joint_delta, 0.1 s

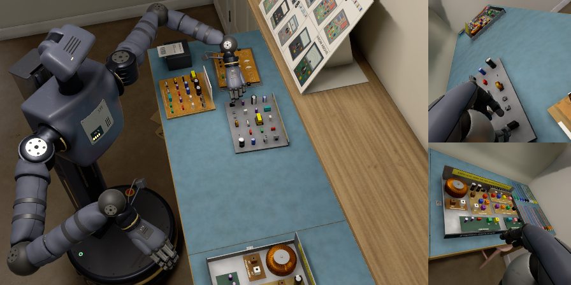R joints 68 57 -46 113 -119 92 -136, 544 -277 224, 0 0 -100, 100 0 0, 96, tips 15 -12 123, 21 106 124, 4 106 125, -13 107 122, -28 104 102. L joints 88 105 -104 98 129 -56 -75, 360 507 55, 4 -5 -100, -65 75 -6, 8, tips 15 -30 124, 16 -64 126, 6 -44 74, -10 -41 66, -21 -39 60. Torso joints 635. Base. Camera 1069 -729 1486, -35 53 -77, 87 50 -6

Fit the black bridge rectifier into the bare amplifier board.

L498498490498505510490501t500500500i500500500m500500500r500500500l500500500 B500500500
